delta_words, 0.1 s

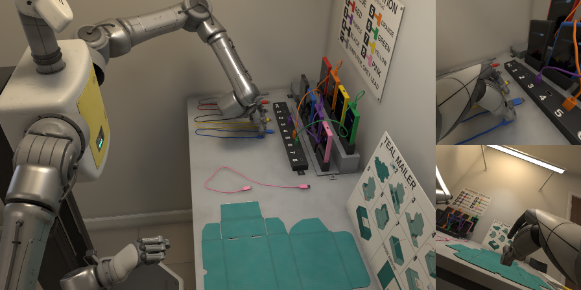R -175 927 662, 81 44 38, 47 -88 2, 9, tips 17 33 122, 18 68 124, 7 47 81, -11 44 71. L 139 994 1267, 50 87 -7, -13 0 -99, 9, tips 17 -33 123, 18 -69 124, 7 -47 80, -11 -44 71. Base. Camera 1025, -3 65 76, 100 4 0

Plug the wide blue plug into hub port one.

R right 0t500500500i500500500m500500500r500500500 L right 11 down 11 near 2 cw 1 close 1t500501500i500500500m500500500r500500500 B500500500
